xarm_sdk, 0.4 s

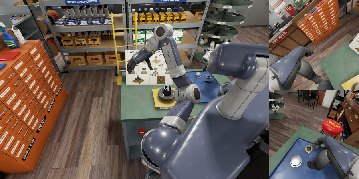R 442 -678 111, 35 -14 -93, -48 -88 -5, 57, tips 15 11 124, 24 83 126, 6 83 125, -10 40 66, -21 40 59. L 484 5 375, 2 -10 -99, -56 -82 8, 96, tips 15 12 123, 21 -106 124, 4 -106 125, -13 -107 122, -28 -104 102. Base. Camera -29 370 813, 61 -39 -69, -55 -84 -2
right.set_servo_cartesian([441.5, -678.4, 111.3, -176.9, -21.9, -29.6])
right.set_gripper_position(503)
right.move_thumb(15.0, 10.9, 124.4)
right.move_index(23.5, 82.6, 125.7)
right.move_middle(6.4, 82.8, 125.1)
right.move_ring(-9.8, 40.0, 65.9)
right.move_little(-21.0, 39.5, 59.1)
left.set_servo_cartesian([484.2, 5.2, 374.8, 175.7, -4.3, -34.2])
left.set_gripper_position(850)
left.move_thumb(15.0, 12.0, 123.1)
left.move_index(21.1, -105.6, 124.2)
left.move_middle(4.0, -106.2, 125.3)
left.move_ring(-12.6, -106.9, 121.5)
left.move_little(-28.2, -104.4, 102.2)
base.move(0.0, 0.0, 0.0)

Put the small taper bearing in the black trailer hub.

right.set_servo_cartesian([439.0, -732.2, 73.3, -179.7, -19.2, -38.7])
right.set_gripper_position(509)
right.move_thumb(15.0, 10.4, 124.5)
right.move_index(23.5, 82.8, 125.7)
right.move_middle(6.4, 83.0, 125.1)
right.move_ring(-9.9, 40.1, 65.6)
right.move_little(-20.7, 39.6, 59.1)
left.set_servo_cartesian([484.5, 5.3, 375.3, 175.7, -4.3, -34.1])
base.move(0.0, -0.2, 0.0)
